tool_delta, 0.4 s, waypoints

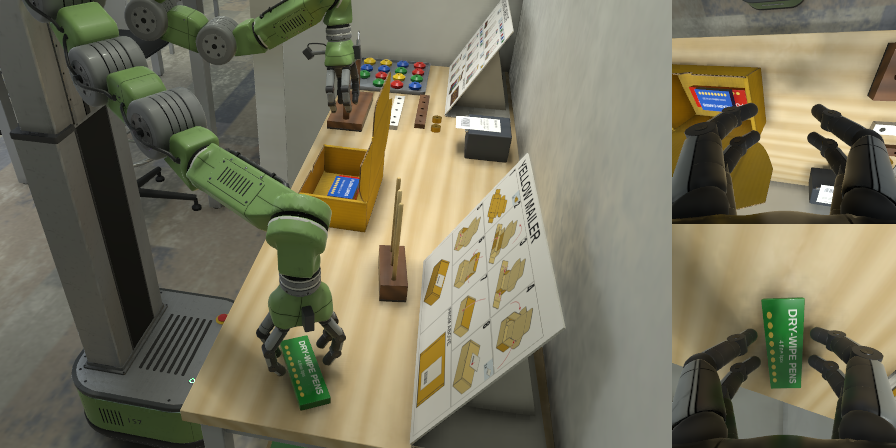R -43 701 631, -1 100 0, 95 0 30, 58, tips 19 -37 146, 18 37 146, -18 37 146, -18 -37 146. L 30 577 1330, 10 98 -17, 24 14 96, 59, tips 19 38 147, 18 -37 147, -18 -37 147, -18 37 147. Base. Camera 1583, 1 58 82, 100 -2 0

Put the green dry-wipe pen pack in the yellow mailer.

R500500518500500500501t500501500i500500500m500500500r500500500 L500500500500500500499i500500500m500500500r500500500 B499500500
